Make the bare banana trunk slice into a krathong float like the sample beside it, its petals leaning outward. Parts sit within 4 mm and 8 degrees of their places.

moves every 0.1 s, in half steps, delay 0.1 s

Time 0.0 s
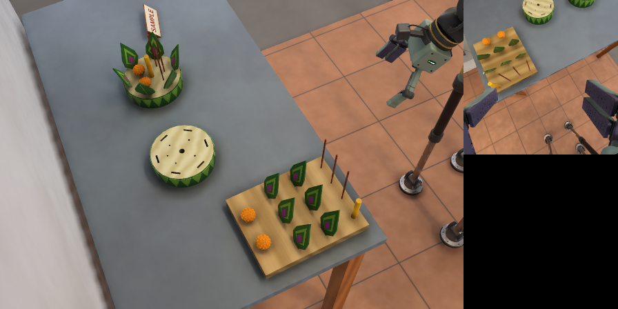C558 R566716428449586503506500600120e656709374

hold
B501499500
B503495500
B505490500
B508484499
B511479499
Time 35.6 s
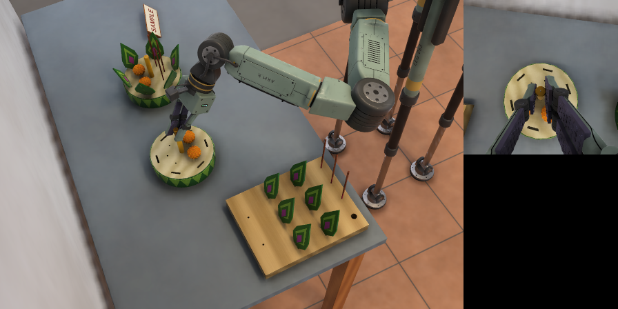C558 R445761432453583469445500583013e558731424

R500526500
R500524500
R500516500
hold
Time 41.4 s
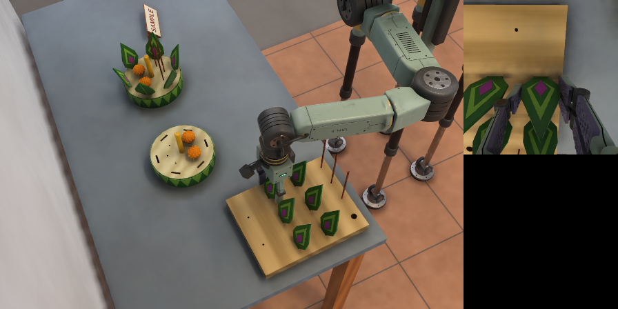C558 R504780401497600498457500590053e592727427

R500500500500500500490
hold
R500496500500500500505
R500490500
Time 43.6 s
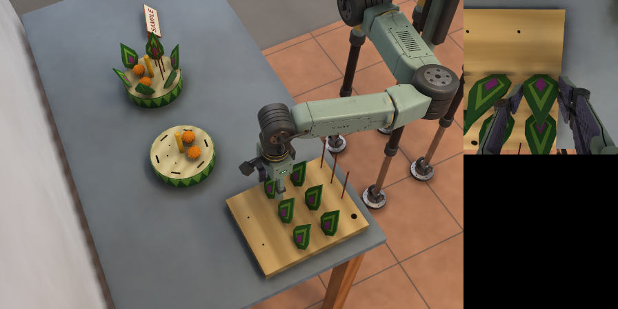C558 R504777401497600498457501590053e592725427

R500510500502500499497
R500512500502500499508
R500512500
R500514500500500500490
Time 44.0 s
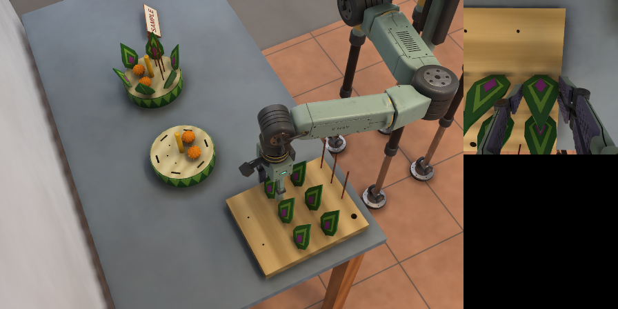C558 R504777401497600498457500590053e592726427

R500514500
R500514500
hold
R502514499502500499504
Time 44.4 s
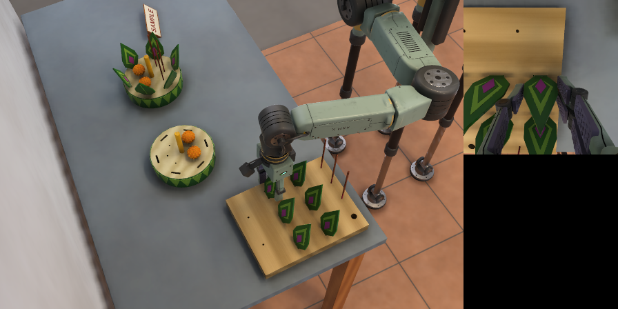C558 R504778401497600498457500590048e592726427

hold
hold
hold
R500500500
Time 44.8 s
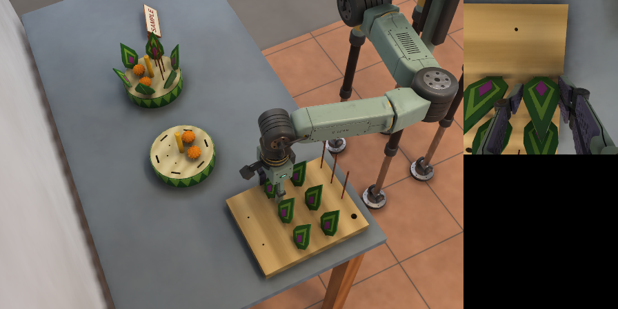C558 R504780401497600499457500590052e592727427

hold
hold
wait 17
R500498500
R500494500
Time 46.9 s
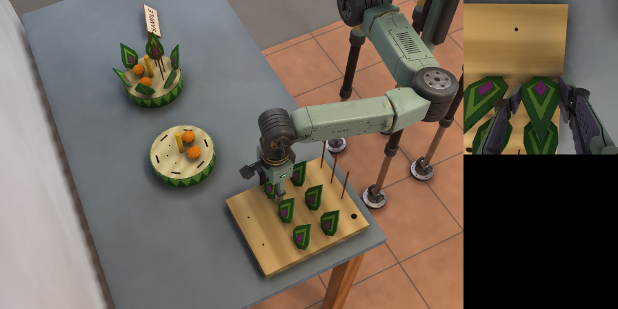C558 R504780401497600499457500590053e592727427

R500488500
R500486500
R501486502
hold
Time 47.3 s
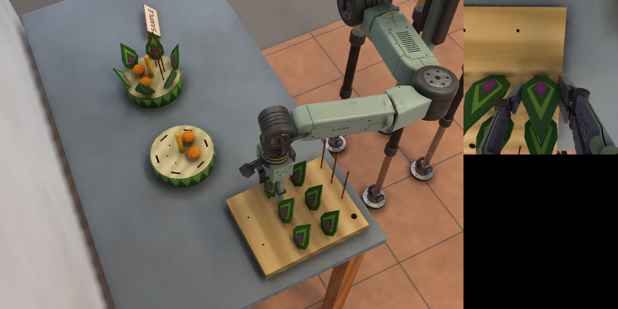C558 R504778401497600499457500590053e592726427

R500498500
hold
hold
R500484500
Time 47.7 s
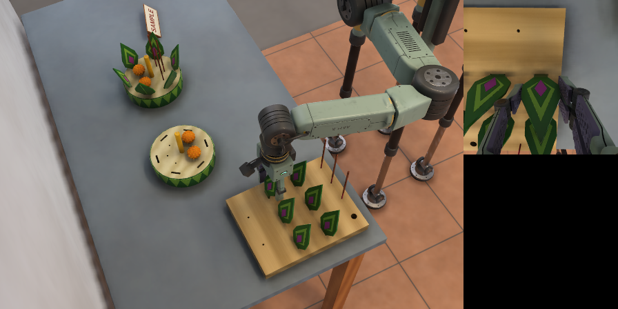C558 R504777401497600499457500590053e592726427

R501466502500502500500
R500450500500510500500
R499442498500518500500
R493444501500528500500
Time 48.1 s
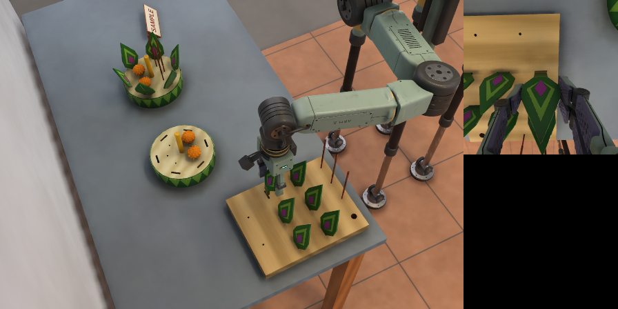C558 R504770401497600499461500592053e592723427

R487448503500536500500
R478456504502538499500
R472462504500538497500e470470501
R467468506499538498500e467460503
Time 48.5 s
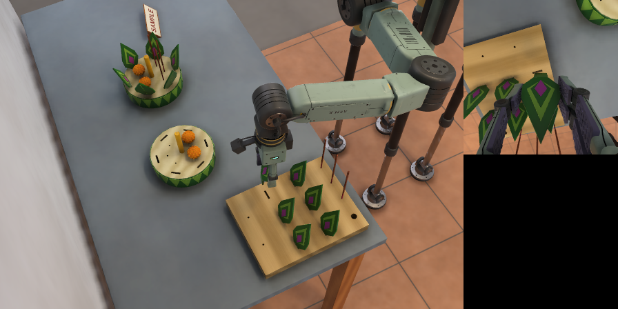C558 R501759401497600500486499599053e588718427

R462470507500538500500e463468501
R458476508500538500500
R457480506500538500500
R457484506500538500500
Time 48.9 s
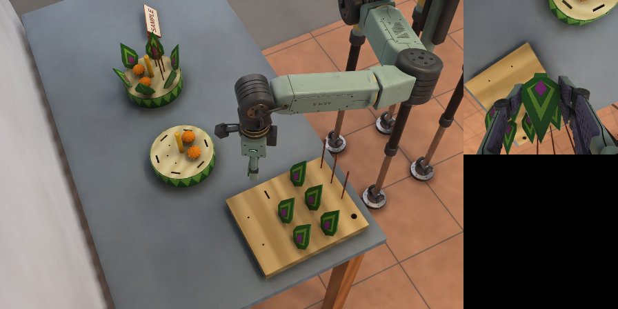C558 R493753403498600501514500599053e580712427

R455486507500538500500
R452488507498538501500
R452490507498538501500
R452492507499538498500
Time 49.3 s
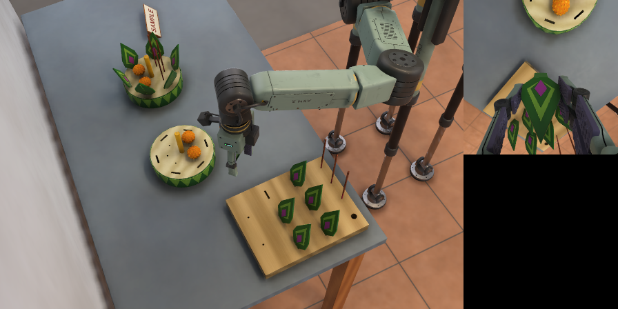C558 R483750404498600501541500591053e570711427

R452494507499538498500
R451496508500538500500
R451498508498538501500
R451500508498540501500
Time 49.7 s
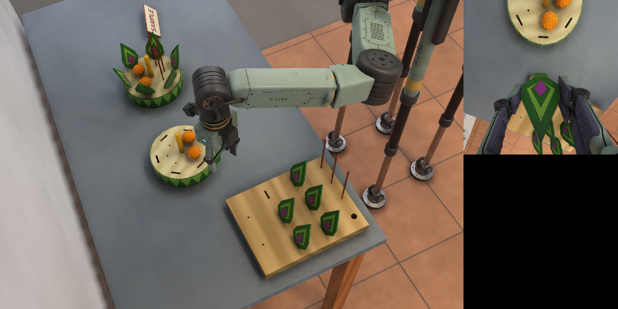C558 R473749406499600502565499576053e559711427

R452502507500538500500
R452502507500538500500
R452504507497538500500
R451508508497538500500
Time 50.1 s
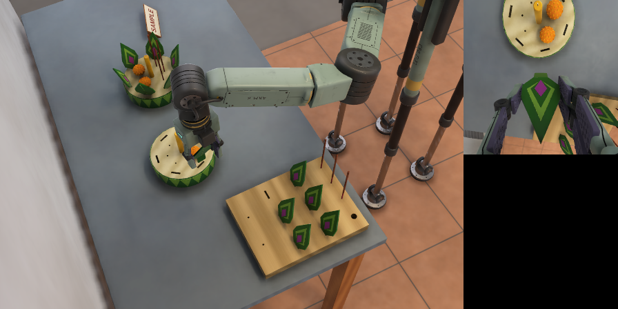C558 R463749407500600501584500555053e548712429

R451510508500538500500
R453512508500538500500
R456514509498538501500
R458520508498538501500
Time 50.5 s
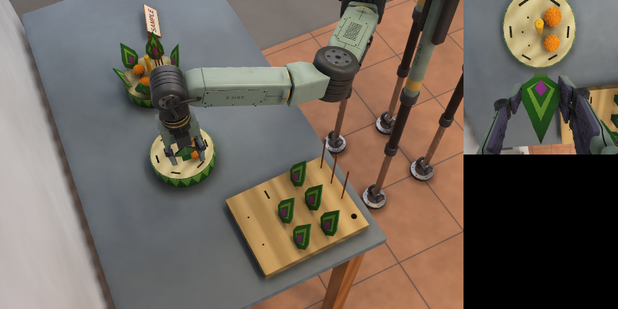C558 R452751409501600501595499530053e537713432

R458524508498538501500
R462530507498538501500
R469534506498538501500
R480540503500536500500
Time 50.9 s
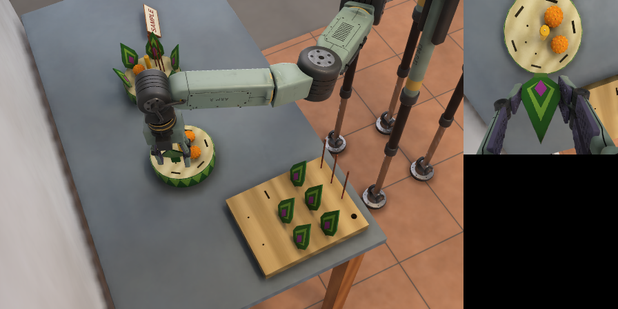C558 R444757410500600500600500502053e529715435

R485544504500532500500
R491544502498520501500
R496540501498510501500
R500522500
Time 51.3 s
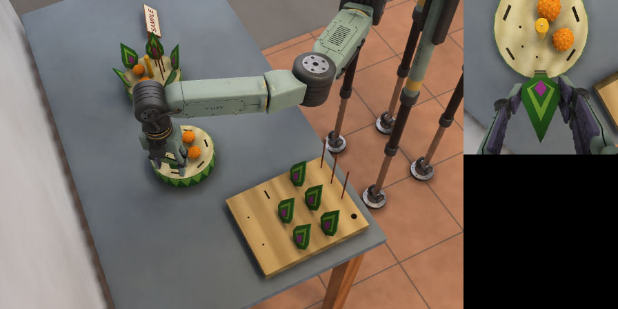C558 R441766411500600500598500482053e527720435

R502510499
hold
hold
hold
R498506501
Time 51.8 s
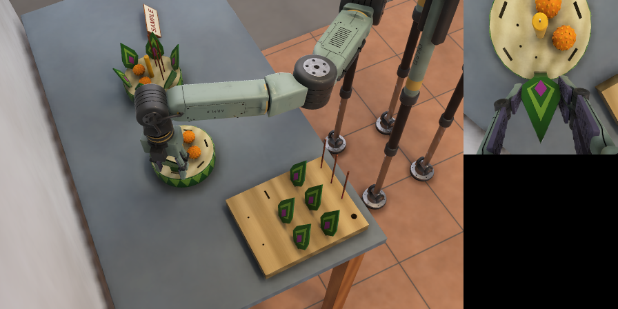C558 R441768411500600500598500482053e528721434

R498512501
R500514500
R500510500
R500510500
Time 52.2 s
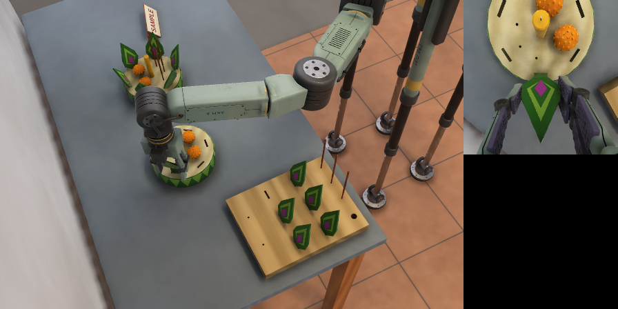C558 R441770411500600500598500482053e528722434

R500510500
hold
hold
hold
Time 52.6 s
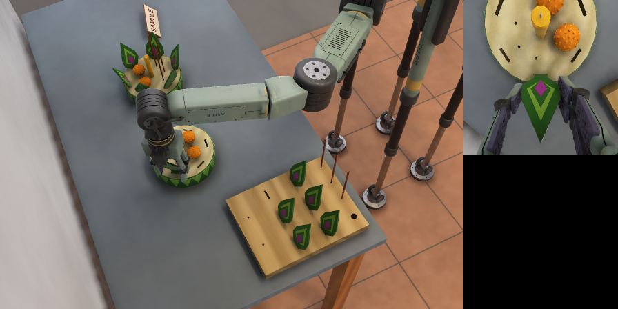C558 R441772411500600500598500482053e528723434

R500510500
R500518500
R500522500
R500516500
R500510500
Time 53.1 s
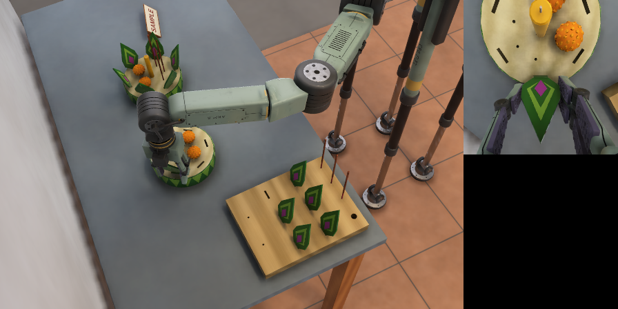C558 R441775411500600500598500482053e528725434

hold
hold
R500500500500500500508
hold
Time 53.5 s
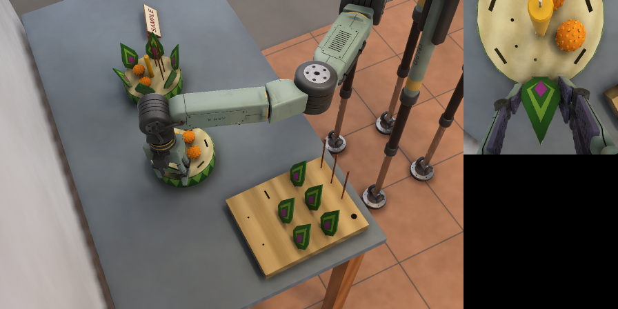C558 R441776411500600500598500482053e528725433

hold
hold
hold
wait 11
R500482500
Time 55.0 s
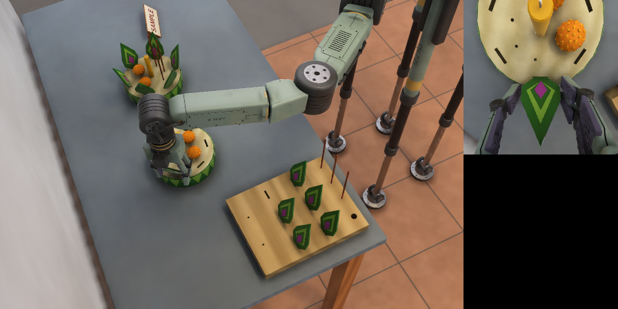C558 R441776411500600500598500482061e528725433

R498462501
R498442501
R500432500
R502424499500494500500
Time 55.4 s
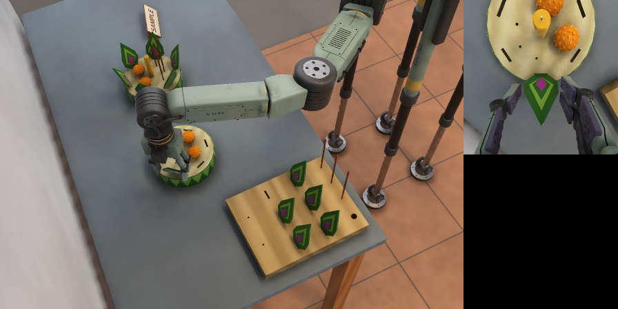C558 R441769411500600500598500482061e528722434

R504420499500488500500
R510426497502476499500
R518438494502466499500
R528450491500462500500
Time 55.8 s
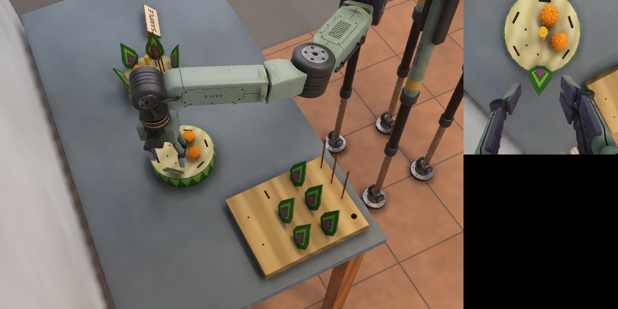C558 R442753411500600500600500491061e526714437

R537456486500462500500
R543464484500462500500
R549470482502460499500
R551478481502460499500
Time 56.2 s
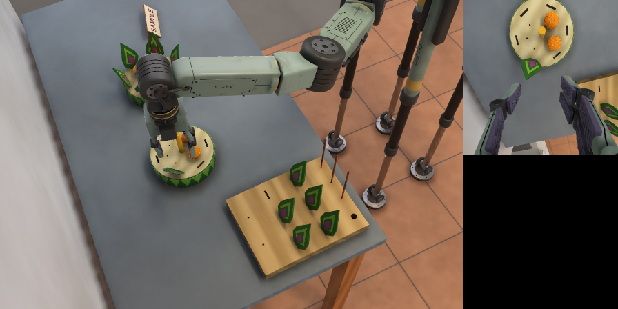C558 R450743408500600500598500519061e531708436

R554480481501460502500
R554486481501462502500
R555488480500462500500
R552492479502462499500
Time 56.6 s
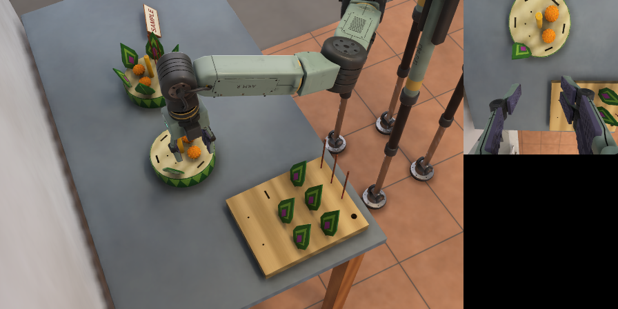C558 R461739404499600500589501547061e542706432

R552494479502462499500
R557494479502460499500
R555496480501460502500
R554498481501460502500
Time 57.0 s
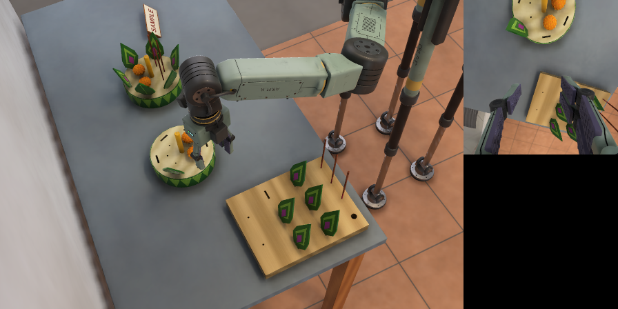C558 R472737400499600501572500570061e552705430

R552500479500462500500
R554500478502462499500
R554502481502462499500
R555506480500460500500
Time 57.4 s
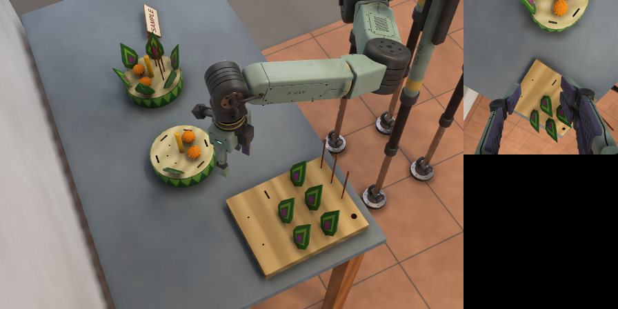C558 R483737396498600501549500587061e563705429

R554506478500460500500e547506499
R552508479500462500500e544510498
R551512481500462500500
R551514481501462502500
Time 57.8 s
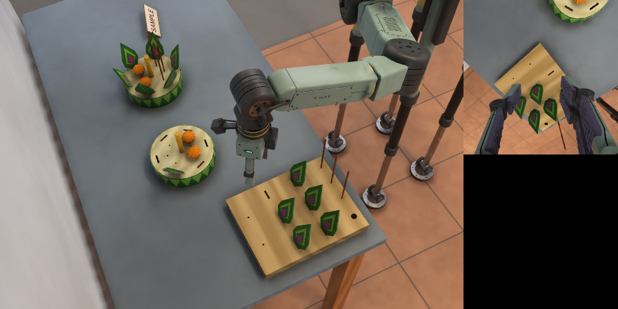C558 R495738391498600500522500598061e573706429

R549516482501462502500
R548522483500460500500
R545528483500460500500
R539534485500462500500
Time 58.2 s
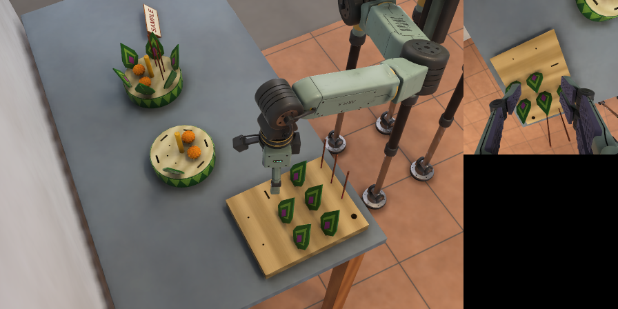C558 R505742387497600499493500600061e583707429

R533542487500462500500
R521550491500464500500
R513556495500468500500
R508554497500480500500
